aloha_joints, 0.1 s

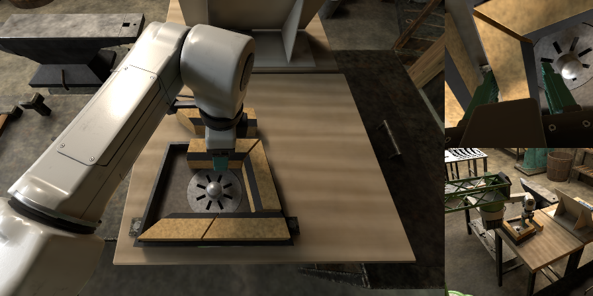R joints -83 76 89 101 -76 -96 66, 710 227 922, -3 0 -100, -99 -11 3, 60. Torso joints 424. Base. Head 6 62. Camera 506 202 1325, 47 5 -88, 11 -99 0
[-1.446, 1.320, 1.552, 1.762, -1.334, -1.670, 1.158, 0.64, 0.424, 0.000, 0.000, 0.000, 0.106, 1.084]

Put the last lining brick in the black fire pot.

[-1.447, 1.319, 1.552, 1.764, -1.334, -1.669, 1.158, 0.64, 0.424, 0.000, 0.000, 0.000, 0.106, 1.082]
